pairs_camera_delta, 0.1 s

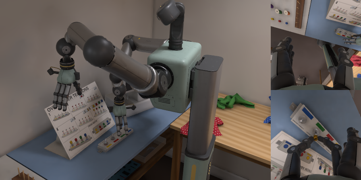R -94 209 1804, -2 90 43, 27 42 -87, 8, tips 0 -14 145, 23 89 140, 0 12 147, -23 89 139. L -282 39 1347, -2 90 43, 40 -39 83, 126, tips 0 76 145, 23 -74 147, 0 -74 147, -23 -74 147. Base. Camera 1047, 2 -90 -43

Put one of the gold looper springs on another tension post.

R: position x=+0 y=+4 z=+2 rotation rx=-0.1 ry=+0.0 rz=+0.0 grip=-8 thumb thumb_x=+0 thumb_y=+5 thumb_z=-2 index index_x=+0 index_y=+0 index_z=+0 middle middle_x=+0 middle_y=-7 middle_z=-3 ring ring_x=+0 ring_y=+0 ring_z=+0 | base forward=+0 left=+0 turn_left=+0.0
